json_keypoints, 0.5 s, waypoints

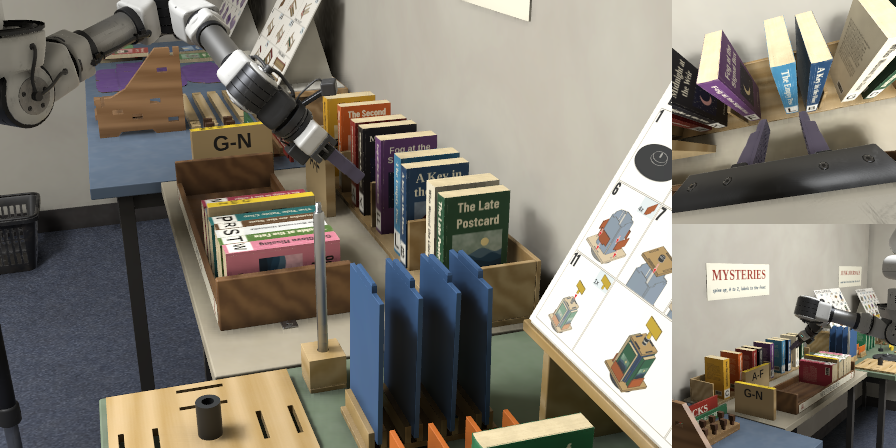R 771 -138 158, 72 -3 -69, -2 -100 2, 42. Base. Camera 355 -1510 630, 25 89 -37, 96 -28 -2
{"arm": {"points": [684.0, -134.4, 241.1, 771.0, -106.7, 157.3, 770.1, -168.5, 158.7]}, "base": [0.0, 0.0, 0.000]}

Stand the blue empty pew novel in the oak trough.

{"arm": {"points": [686.0, -149.3, 223.1, 790.3, -120.3, 162.7, 789.1, -182.1, 162.6]}, "base": [-0.1, 0.2, 0.000]}
